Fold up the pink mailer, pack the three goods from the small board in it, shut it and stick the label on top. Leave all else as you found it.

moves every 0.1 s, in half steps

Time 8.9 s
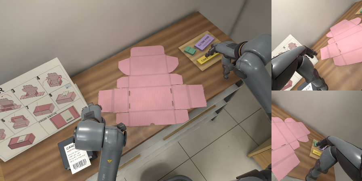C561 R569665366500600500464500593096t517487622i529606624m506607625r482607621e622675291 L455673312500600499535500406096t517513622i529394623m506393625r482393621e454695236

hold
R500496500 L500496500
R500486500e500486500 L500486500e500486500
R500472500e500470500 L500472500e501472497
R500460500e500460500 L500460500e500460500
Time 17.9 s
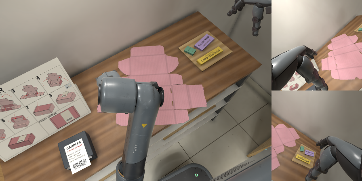C561 R586630385500600500457500590096t517487622i529606623m506607625r482607621e644640315 L476638323500600499542500409096t517513622i529394623m506403625r483399622e482660246

Li500501500m500555466r505562472
Lm500542454r504554453
Lm500518465r501527452
hold
hold
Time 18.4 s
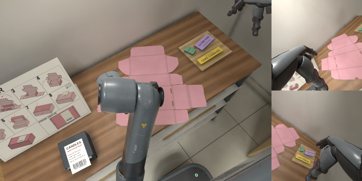C561 R586630385500600500457500590096t517487622i529606623m506607625r482607621e644640315 L476638323500600499542500409071t517513622i529395624m506456576r487460569e482660246

Lr500500497
Rm500499500
Rm500485500r501492501
Rm500453486r503463497
Ri500499500m500445466r505438472
Rm500458454r504447451
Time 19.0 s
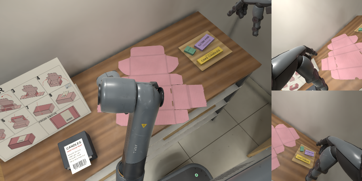C561 R586630385500600500457500590080t517487622i529605624m506562610r486567616e644640315 L476638323500600499542500409071t517513622i529395624m506456575r487460567e482660246

Rm500482465r501473456
Rr500494476
hold
Rr500500495
R497500499r500501496
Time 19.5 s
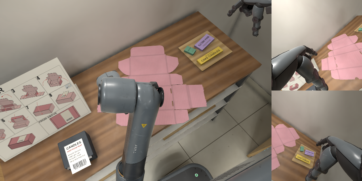C561 R586630385500600500457500590071t517487622i529605624m506544575r487539570e644640315 L476638323500600499542500409071t517513622i529395624m506456575r487460567e482660246

R487502499502496499500
R470506498506490498500e504494502
R450510497509484496500e509488506
R432518491511478495500e511484510
R417526482512472497500e511480510
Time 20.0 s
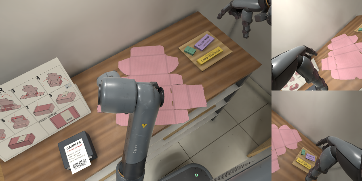C561 R575633385503600506447496584071t517487622i529605624m506544575r487540567e645638317 L476638323500600499542500409071t517513622i529395624m506456575r487460567e482660246

R406538473512466497500e514478510
R402550459512462497500e515476509
R403564442511458498500e519474507
R412572426506456501500e520470506
R423582414502456503500e524468504
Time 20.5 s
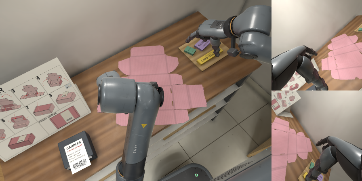C561 R550648371502599516420492559071t517487622i529605623m506544575r487540567e649630320 L476638323500600499542500409071t517513622i529395624m506456575r487460567e482660246

R438584404498458504500e521468503
R456582400493460504500e520470501
R472578399489464505500e517470501
R486568404486470504500e517470501
R495556415486476504500e516474499
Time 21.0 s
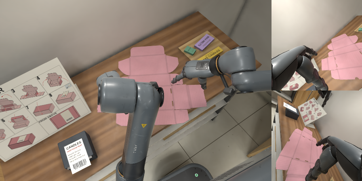C561 R539669345495599510405492529071t517487622i529605624m506544575r487540567e654622321 L476638323500600499542500409071t517513622i529395624m506456575r487460567e482660246

R500544431489480505500e513478499
R504532447491486504500e510482501
R504518466494492502500e506488501
R502508484496496500500
hold
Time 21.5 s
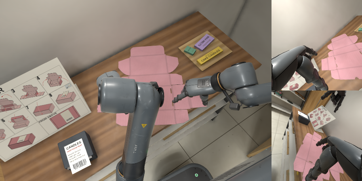C561 R540676332491600502402491518071t517487622i529605623m506544575r487540567e656618321 L476638323500600499542500409071t517513622i529395624m506456575r487460567e482660247

hold
hold
R499508498t500504501i499491501 L499512510500516500500
R501514497500498500500t500509502i499486502 L498526523500530500500
R500518496t500510501i499485497 L497530528500534500500
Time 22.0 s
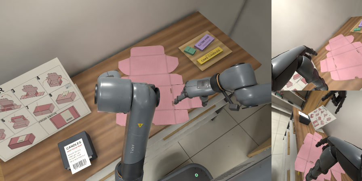C561 R540678332491600501402491518062t517491623i528596625m506544575r487540567e656619321 L476641325500600499532499405071t517513622i529395624m506456575r487460567e481660245

R499518498t500512500i499487492 L497530528500536500500
R499518498501498502500t500511495i499488486 L499530527500536500500
R500518496t500512489i499491488 L499530527502536499500
R500518496500498500500t500512485i500497493 L499530527502536499500
R498516497500498500500t500509493i500499499r500500499 L497530525503534501500
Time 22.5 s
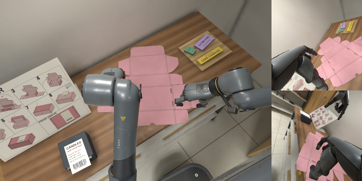C561 R540683331491600501402491516033t517511614i527578610m506544575r487540567e656622319 L475649333500600499498499400071t517513622i529395624m506456575r487460567e479660243

R498516497t500507501i499492497m500500497r500500498 L499530527501534502500
R500518496500498500500t500502497i500499499m500500499r500500499 L499530527500536500500
R501518497t501504496i500496498m500500499 L499528527502536499500
R501518497501498502500t500499496i500504501m500500501r500500501 L497528528502534499500
R500516496m500500501 L497530528500534500500
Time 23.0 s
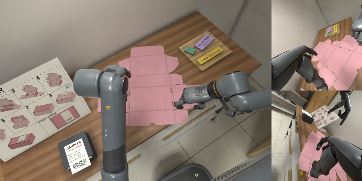C561 R539688330490600502402490514024t518518608i526574608m506544574r487540566e655625318 L475658341500600500465500406071t517513622i529395623m506456575r487460567e475658246

R498516497500498500500 L499530527500536500500
R499516498 L500530526500536500500
R499516498500498500500 L500530526502534499500
R501518497 L502530525502534499500
R501516497 L505532523500536500500
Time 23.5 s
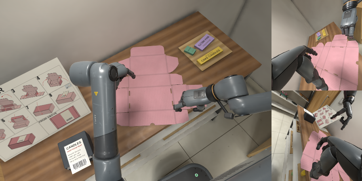C561 R539693329490600501401490513028t517516608i527577609m506544575r487540567e654627317 L474667348500600500435500424071t517513622i529395623m506456575r487460567e470654252

R501516497 L509534521500536500500
R499516498498498501500 L515536519500534500500
R500516500 L520538516501534502500
R500516500 L526540514501536502500
R501516497 L533544510500536500500
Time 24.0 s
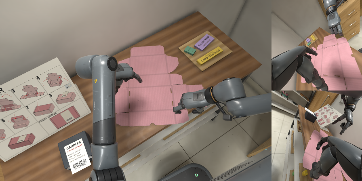C561 R539697329490599501401490512028t517516608i527577609m506544575r487540567e654629317 L479677353499600500413499450071t517513622i529395623m506456575r487460567e469650259

R502514499 L539546506498534501500
R500514500 L544548502499534503500
R499514498 L546548501501536502500
R500516500 L548556500501536502500
R500514500 L543562501499532503500
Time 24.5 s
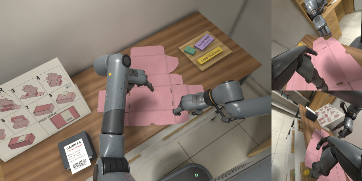C561 R539701329490599501401490512028t517516608i527577609m506544575r487540567e653631316 L491691354497600500402497482071t517513622i529395624m506456575r487460567e472648266

R500514500 L533574500498524501500
R500514500 L520576501500514500500
L508548502
R499502498 L502516499
hold
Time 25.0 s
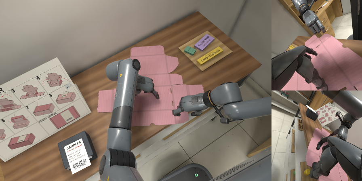C561 R539704329490599501401490512028t517516608i527577609m506544575r487540567e652632315 L495706354496600499400496494071t517513622i529395623m506456575r487460567e476648269

hold
R506522501502500511500 L503526505
R509544503503500519500 L505550508
R509550503502500522500 L504548507e503490515
R504544502504500521500 L502532503e497490509
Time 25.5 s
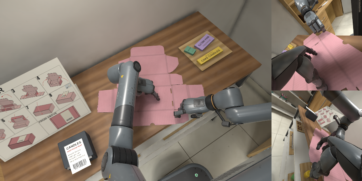C561 R540711329479598502403478512028t517516608i527577609m506544575r487540567e654635309 L496712355497600499400497494072t517513622i529393623m506456575r487460567e477646272

R494530502503500512500 L499532498
R485514503500500504500
R482502505
R482496505 Li499503501
R486488504t500500499
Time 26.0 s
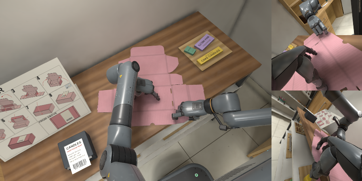C561 R536714329473596504405472511028t517516608i527577609m506544575r487540567e651640307 L496712355499600500400499495072t517514622i529393623m506456575r487460567e476645272

R493484504 Li499504501
R497482507499500498500
R496484505500500496500 Lt500498501i499506502
R493482504497500492500 Li499507502
R489476505497500488500 Li499509503
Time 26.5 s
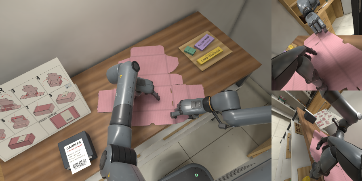C561 R535710329476597503404475511028t517516608i527577609m506544575r487540567e651638309 L496712355499600500400499495073t517514621i529394623m506456575r487460567e476645273

R484474505497500485500 Li499511503
R477470505499500487500 Li499513503
R470470505497500488500 Lt500496501i498514503
R463474505497500488500 Li498515504
R456478505499500491500
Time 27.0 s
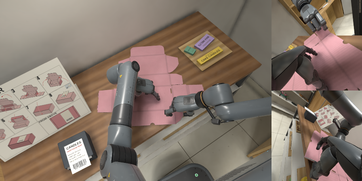C561 R529702329488599502401488512028t517516608i527577609m506544575r487540567e645638317 L496712355500600500400500495073t517516621i529395623m506456575r487460567e476645273

R453486504500500496500 Lt501494502
R453498504
R453506504 Lt501493502
R456516505
R461524506 Lt501492503
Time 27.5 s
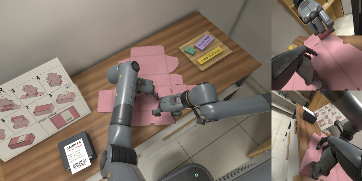C561 R517701328490599502401490512028t517516608i527577609m506544575r487540567e633644320 L496712355500600500400500495072t517515621i529396624m506456575r487460567e477645273

R470530505
R476532504 Lt500492502
R482530505
R489528505 Lt500492502
R493524504 Lt501491502
